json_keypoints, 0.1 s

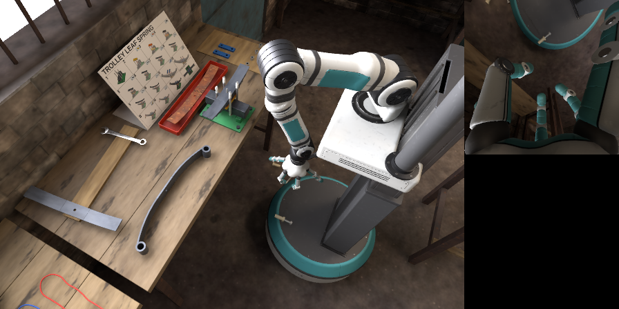R 222 126 748, 0 -1 -100, 0 100 -1, 55, tips 0 -36 147, 113 -37 129, 21 28 147, -21 29 147, -113 -37 129. Base. Camera 151 793 1923, 25 -47 -85, -88 -47 0
{"arm": {"points": [222.0, 127.1, 867.7, 221.7, 88.9, 747.9, 221.8, 163.9, 747.5], "thumb": [0.0, -35.8, 146.8], "index": [112.9, -36.6, 128.9], "middle": [20.9, 28.5, 146.6], "ring": [-20.9, 28.6, 146.7], "little": [-112.8, -36.7, 129.1]}, "base": [0.0, 0.0, 0.000]}

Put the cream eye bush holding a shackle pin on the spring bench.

{"arm": {"points": [221.7, 126.7, 851.2, 221.5, 88.2, 731.5, 221.7, 163.5, 730.9], "index": [113.4, -36.6, 128.4], "middle": [21.2, 28.7, 146.7], "ring": [-21.0, 28.9, 146.8], "little": [-112.9, -36.8, 129.0]}}
